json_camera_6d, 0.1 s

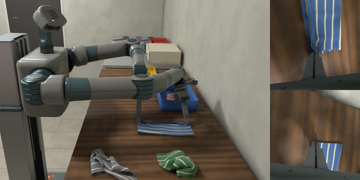R 279 166 1357, 21 98 3, 0 3 -100, 2. L 19 160 1362, -3 100 3, 0 3 -100, 2. Base. Camera 676, 2 -93 -37
{"right": {"position": [0.279, 0.166, 1.357], "rotation": [0.978, -0.207, -0.005, 0.001, 0.032, -0.999], "gripper": 0.002}, "left": {"position": [0.019, 0.160, 1.362], "rotation": [1.000, 0.025, 0.004, 0.004, 0.030, -1.000], "gripper": 0.002}, "base": [0.000, 0.000, 0.000]}

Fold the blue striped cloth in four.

{"right": {"position": [0.279, 0.161, 1.349], "rotation": [0.977, -0.211, -0.010, 0.000, 0.047, -0.999], "gripper": 0.000}, "left": {"position": [0.019, 0.154, 1.352], "rotation": [1.000, 0.021, 0.003, 0.002, 0.045, -0.999], "gripper": 0.002}, "base": [0.000, 0.000, 0.000]}
